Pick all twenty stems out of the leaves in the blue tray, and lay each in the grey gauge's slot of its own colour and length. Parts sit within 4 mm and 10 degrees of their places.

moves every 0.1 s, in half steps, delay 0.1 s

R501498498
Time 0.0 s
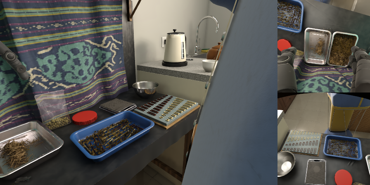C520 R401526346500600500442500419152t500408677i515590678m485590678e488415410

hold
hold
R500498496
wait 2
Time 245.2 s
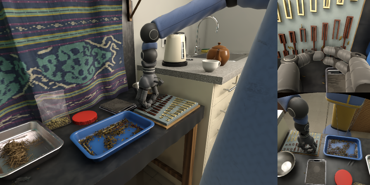C520 R510590444496600504429500429000t500489659i515508660m485508660e610460458

hold
hold
hold
hold
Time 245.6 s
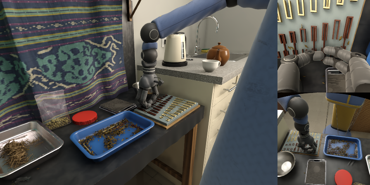C520 R510590444496600504429500429000t500489659i515508660m485508660e610460458

hold
hold
hold
hold
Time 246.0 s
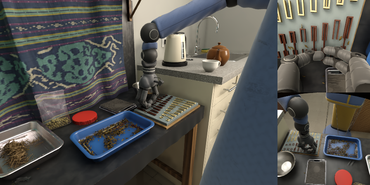C520 R510590444496600504429500429000t500489659i515508660m485508660e610460458

hold
hold
hold
hold
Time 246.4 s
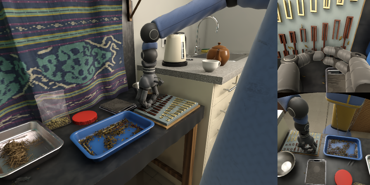C520 R510590444496600504429500429000t500489659i515508660m485508660e610460458

hold
hold
hold
hold
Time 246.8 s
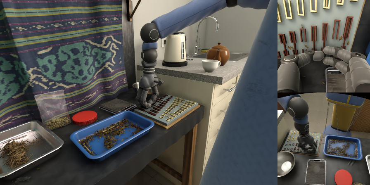C520 R510590444496600504429500429000t500489659i515508660m485508660e610460458

hold
hold
hold
hold
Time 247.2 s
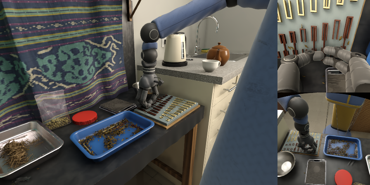C520 R510590444496600504429500429000t500489659i515508660m485508660e610460458

hold
Rt500501500i500499500m500499500
Rt500499500i500501500m500501500
Rt500498500i500502500m500502500
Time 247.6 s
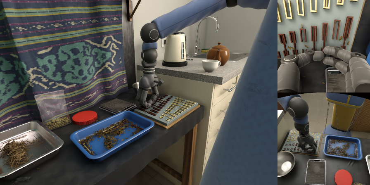C520 R510590444496600504429500429000t500489659i515508660m485508661e610460458

Rt500496500i500504500m500504500
Rt500497500
hold
hold
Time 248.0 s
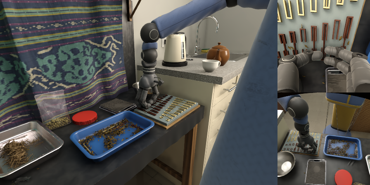C520 R510590444496600504429500429003t500486659i515512661m485512661e610460458

hold
Rm500500499
hold
hold
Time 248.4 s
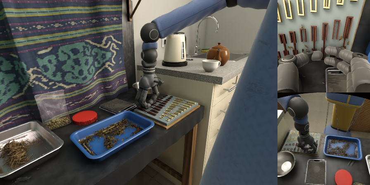C520 R510590444496600504429500429004t500486659i515512661m485512660e610460458

hold
hold
hold
Ri500500499
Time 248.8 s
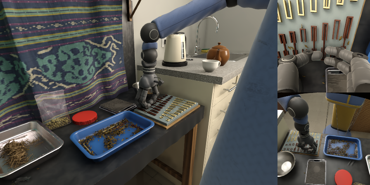C520 R510590444496600504429500429004t500486659i515512661m485512660e610460458

hold
hold
hold
hold
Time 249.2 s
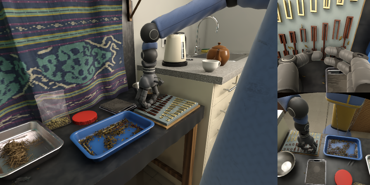C520 R510590444496600504429500429004t500486659i515512660m485512660e610460458

hold
hold
hold
hold
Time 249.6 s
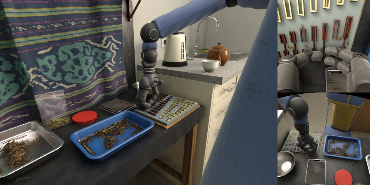C520 R510590444496600504429500429004t500486659i515512660m485512660e610460458

hold
hold
hold
hold
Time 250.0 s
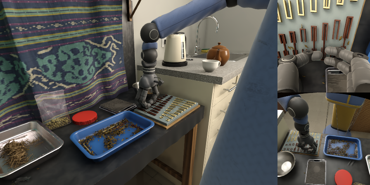C520 R510590444496600504429500429004t500486659i515512660m485512660e610460458

hold
hold
hold
hold
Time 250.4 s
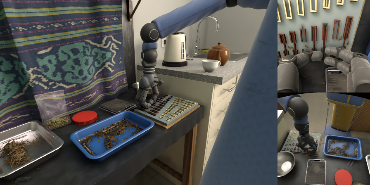C520 R510590444496600504429500429004t500486659i515512660m485512660e610460458

hold
hold
hold
hold
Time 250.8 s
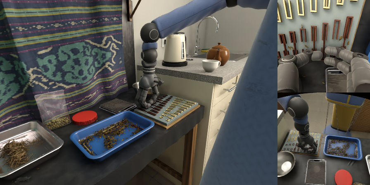C520 R510590444496600504429500429004t500486659i515512660m485512660e610460458

hold
hold
hold
hold
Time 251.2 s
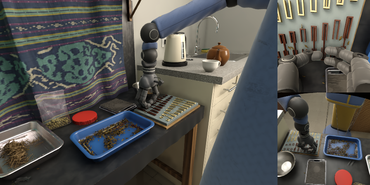C520 R510590444496600504429500429004t500486659i515512660m485512660e610460458

hold
hold
hold
hold
hold
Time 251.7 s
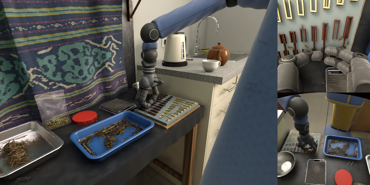C520 R510590444496600504429500429004t500486659i515512660m485512660e610460458

hold
hold
hold
hold
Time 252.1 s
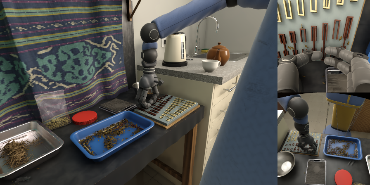C520 R510590444496600504429500429004t500486659i515512660m485512660e610460458

hold
hold
hold
hold
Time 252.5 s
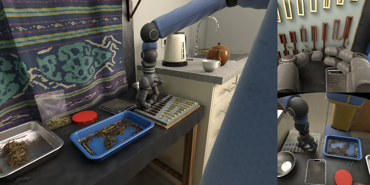C520 R510590444496600504429500429004t500486659i515512660m485512660e610460458

hold
hold
hold
hold
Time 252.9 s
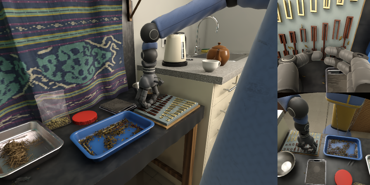C520 R510590444496600504429500429004t500486659i515512660m485512660e610460458

hold
hold
hold
hold
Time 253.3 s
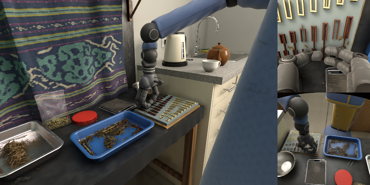C520 R510590444496600504429500429004t500486659i515512660m485512660e610460458

hold
hold
hold
hold
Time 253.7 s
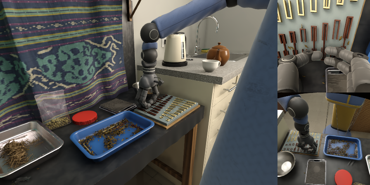C520 R510590444496600504429500429004t500486659i515512660m485512660e610460458

hold
hold
hold
hold
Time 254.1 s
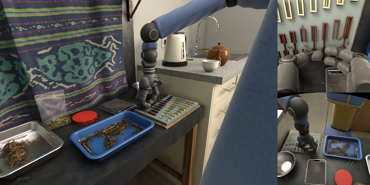C520 R510590444496600504429500429004t500486659i515512660m485512660e610460458

hold
hold
hold
hold
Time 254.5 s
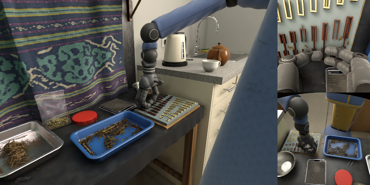C520 R510590444496600504429500429004t500486659i515512660m485512660e610460458

hold
hold
hold
R497482495
